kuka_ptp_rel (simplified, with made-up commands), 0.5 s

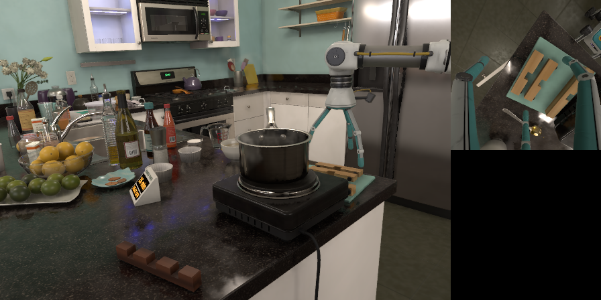R joints 79 54 -76 78 82 -93 -77, 641 -450 64, 0 -1 -100, -18 98 -1, 175, tips 0 -97 200, 83 48 200, -83 48 199. Torso joints 407. Base. Camera 100 392 371, 76 -58 -28, -62 -79 -5

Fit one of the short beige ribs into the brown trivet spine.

PTP_REL {A1 -1.57, A2 -0.29, A3 -0.23, A4 -0.47, A5 -0.64, A6 1.70, A7 -0.16}
